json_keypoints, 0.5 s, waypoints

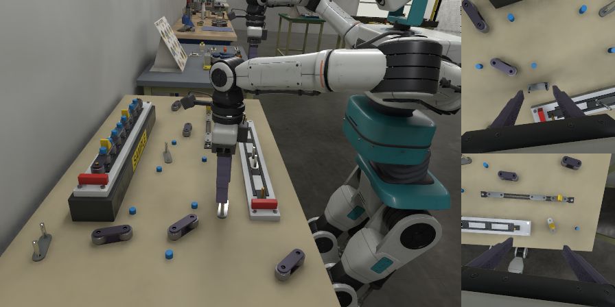R 449 -269 187, 0 0 -100, 0 -100 0, 128. L 513 311 64, 0 0 -100, -4 -100 0, 75. Base. Camera 497 939 479, 1 -89 -46, -100 -3 5
{"right": {"points": [448.7, -269.3, 307.0, 448.8, -195.2, 187.1, 448.7, -343.2, 186.9]}, "left": {"points": [512.6, 310.6, 184.1, 510.6, 263.5, 64.0, 514.5, 358.2, 64.2]}, "base": [0.0, 0.0, 0.000]}

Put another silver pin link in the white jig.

{"right": {"points": [447.9, -269.5, 307.6, 448.0, -195.4, 187.7, 448.0, -343.4, 187.5]}, "left": {"points": [512.7, 310.3, 146.1, 510.7, 263.5, 25.9, 514.4, 358.2, 26.3]}}
